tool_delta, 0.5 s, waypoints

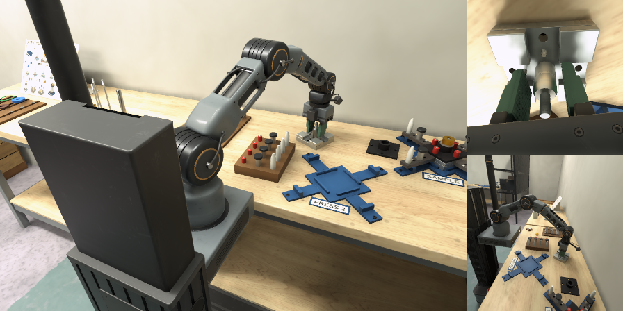R 281 559 1022, -1 100 0, 69 0 -72, 38. Base. Camera 1465, -3 54 84, 100 5 0

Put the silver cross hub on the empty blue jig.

R500500502500500500477 B500500500
